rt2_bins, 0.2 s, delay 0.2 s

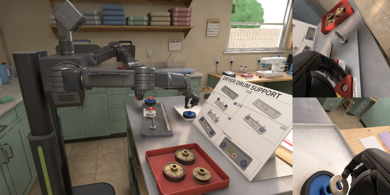R 692 -54 58, 0 0 -100, 91 42 0, 15, tips 14 20 91, 15 57 91, 5 38 53, -8 35 47, -18 35 43. L 404 47 111, 0 0 -100, -31 95 0, 29, tips 12 -19 104, 20 -60 106, 5 -60 105, -9 -36 47, -18 -35 43. Base. Camera 257 -914 434, 19 93 -31, 98 -20 -1

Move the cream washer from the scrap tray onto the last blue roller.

0 128 128 125 128 128 128 255 128 127 128 128 128 128 128 128 128 128 128 128 128 128 128 128 128 128 128 128 128 211 128 128 128 128 128 128 128 128 128 128 128 128 128 128 128 128 128 128
